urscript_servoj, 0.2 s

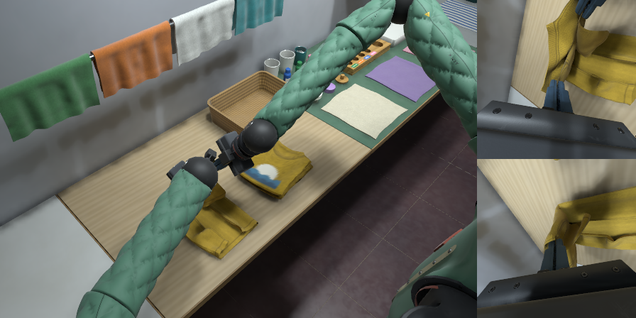R joints 118 20 -125 116 -120 48 25, 755 72 161, 56 23 -80, -83 14 -54, 2. L joints 92 57 -94 124 59 -67 -13, 750 207 173, 56 -14 -82, -83 -10 -55, 3. Torso joints 613. Base. Camera 144 620 1027, 48 -51 -71, -71 -70 2
servoj([2.0550, 0.3533, -2.1744, 2.0167, -2.0891, 0.8406, 0.4422]) # right
rq_move(250) # right
servoj([1.6072, 1.0007, -1.6410, 2.1691, 1.0334, -1.1752, -0.2313]) # left
rq_move(249) # left
set_torso([0.613])
set_base([0.000, 0.000, 0.0000])

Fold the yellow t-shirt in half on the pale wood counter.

servoj([2.0296, 0.3512, -2.1718, 2.0626, -2.1914, 0.9001, 0.5376]) # right
rq_move(243) # right
servoj([1.5766, 1.0227, -1.6513, 2.2249, 0.9427, -1.1739, -0.1700]) # left
rq_move(242) # left
